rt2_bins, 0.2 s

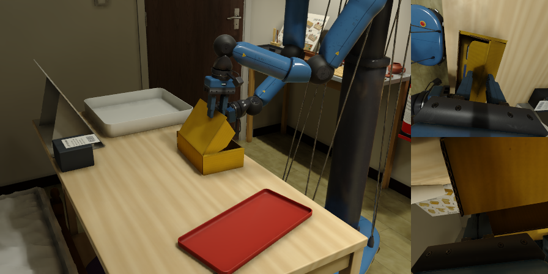R 547 -103 106, 100 -1 -9, 1 100 0, 6. L 550 28 174, 13 0 -99, 99 -1 13, 32. Base. Camera 1140 1207 663, -39 -83 -40, -91 42 0

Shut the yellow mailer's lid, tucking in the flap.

0 128 128 128 128 128 128 198 128 128 128 128 128 128 174 128 128 128
